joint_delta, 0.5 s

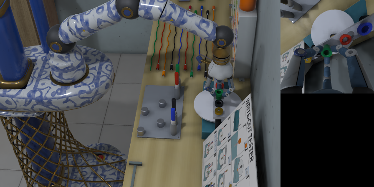R joints 11 53 3 62 -2 65 -35, 651 -98 152, 0 0 -100, 90 44 0, 25, tips 0 -22 146, 17 9 146, -19 11 146. Torso joints 574. Base. Camera 544 -1331 1302, -11 72 -68, 99 8 -7

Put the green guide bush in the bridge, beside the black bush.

R500510500504500486500485t500512495i486491492m515491492
